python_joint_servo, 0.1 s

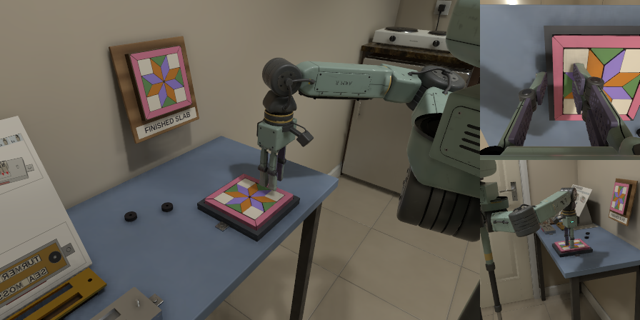R joints 63 98 -76 130 -75 95 -128, 582 18 61, 0 0 -100, -28 96 0, 35. Torso joints 549. Base. Camera 71 487 486, 71 -51 -48, -58 -82 2
arm.servo_j([1.102, 1.713, -1.334, 2.263, -1.310, 1.660, -2.233])
arm.gripper.move(0.035)
torso.move(0.549)
base.move(0.000, 0.000, 0.000)

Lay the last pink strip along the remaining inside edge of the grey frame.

arm.servo_j([1.053, 1.762, -1.260, 2.243, -1.226, 1.688, -2.183])
arm.gripper.move(0.075)
